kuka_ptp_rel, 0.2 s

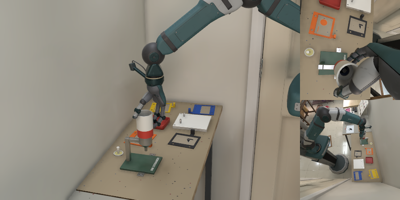R joints -35 50 77 53 148, 571 360 182, 24 55 -80, -32 -73 -60, 75, tips 15 -1 124, 24 89 126, 6 89 126. Torso joints 776. Camera -66 1324 743, 50 -78 -39, -85 -52 -4

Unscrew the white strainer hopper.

PTP_REL {A1 -0.05, A2 0.08, A3 -0.08, A4 0.00, A5 0.06}
GRIP(58.9)
SET_thumb({thumb_x 0.5, thumb_y 17.0, thumb_z 0.2})
SET_index({index_x -0.4, index_y 2.9, index_z 0.0})
SET_middle({middle_x 0.0, middle_y 1.0, middle_z 0.1})
